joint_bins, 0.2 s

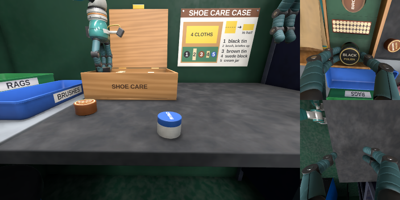R joints 140 96 -88 118 113 -96 53, 435 -293 180, 0 -1 -100, 100 -1 0, 63, tips 0 -41 145, 12 40 147, -12 40 147. L joints 119 52 -69 67 -88 98 -138, 642 170 104, 1 0 -100, -100 0 -1, 45, tips 0 32 145, 12 -30 146, -12 -31 147. Torso joints 328. Base. Head 0 17. Camera 182 0 124, 96 0 -29, 0 -100 0

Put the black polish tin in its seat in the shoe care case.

128 128 128 128 128 128 128 129 128 128 128 128 128 128 128 128 128 127 128 128 128 128 127 128 61 128 128 128 128 128 128 128 128 128 128 128 128 128 128 128
